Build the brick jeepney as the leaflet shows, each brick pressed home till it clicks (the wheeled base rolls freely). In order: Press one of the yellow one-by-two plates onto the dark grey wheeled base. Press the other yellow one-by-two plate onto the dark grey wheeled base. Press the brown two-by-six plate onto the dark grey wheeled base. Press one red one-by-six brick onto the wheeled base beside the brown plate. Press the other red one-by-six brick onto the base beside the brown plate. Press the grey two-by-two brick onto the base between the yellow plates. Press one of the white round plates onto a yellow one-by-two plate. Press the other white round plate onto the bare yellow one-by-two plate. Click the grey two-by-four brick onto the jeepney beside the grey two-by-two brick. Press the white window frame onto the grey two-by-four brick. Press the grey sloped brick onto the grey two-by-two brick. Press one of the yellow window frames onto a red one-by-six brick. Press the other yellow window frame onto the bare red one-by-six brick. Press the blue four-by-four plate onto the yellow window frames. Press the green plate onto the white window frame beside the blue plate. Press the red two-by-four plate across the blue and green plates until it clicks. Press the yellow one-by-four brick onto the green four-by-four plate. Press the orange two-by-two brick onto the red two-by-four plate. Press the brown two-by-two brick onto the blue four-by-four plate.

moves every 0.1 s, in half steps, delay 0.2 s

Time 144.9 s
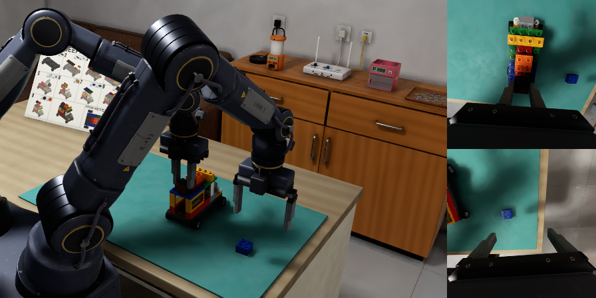C526 R526647470499600500587501451110e484544421 L480649507500600500587500451030e410556499

L499500502
L497502501
L496502500
L493502501
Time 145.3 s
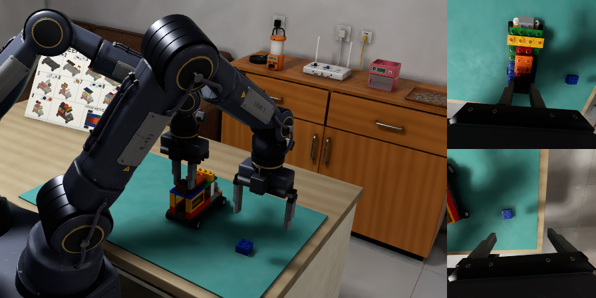C526 R526647470500600500587501451110e484544421 L480649507500600500587500451030e410556499

L493508501
L497512501
L496516498
L496520498499500502500
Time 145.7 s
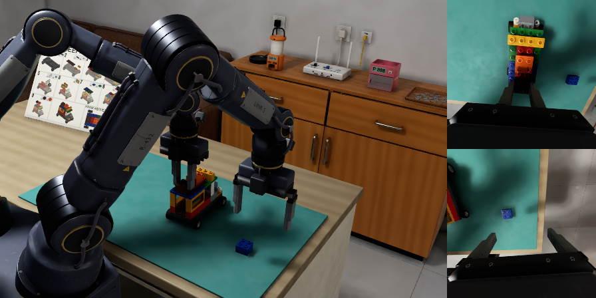C526 R526647470500600500587500451110e484544421 L480649507501600500587499451030e410556500

L496516498
hold
hold
L494506498500500500510
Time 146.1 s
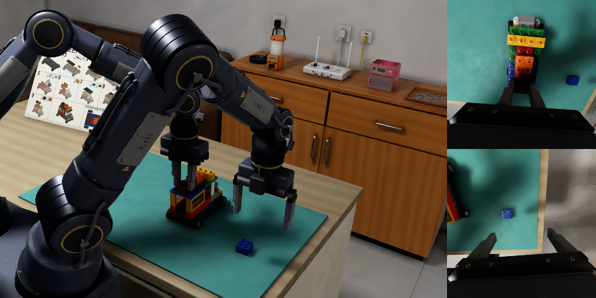C526 R526647470500600500587500451110e485544421 L480650508500600500587500451030e410557500

L494498498500500500509
L496496498
hold
hold
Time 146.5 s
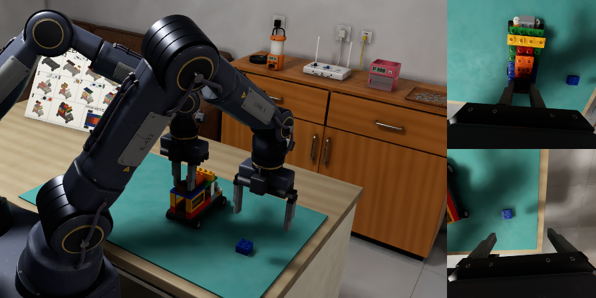C526 R526647470499600500587501451110e485544421 L480650507500600500587500451030e410556500

hold
hold
hold
L494486498
L491472496
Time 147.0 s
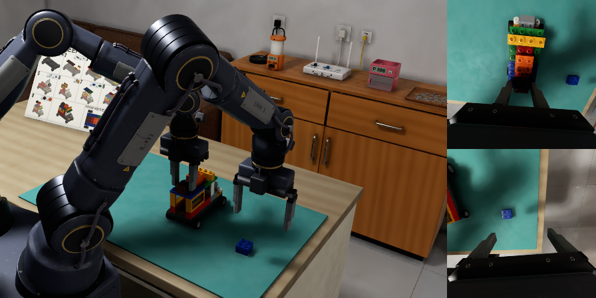C526 R526647470500600500587501451110e484544421 L480650507500600500587500451039e410556500

L476466490
L459468483e465472501
L440470473
L423472466500500500540
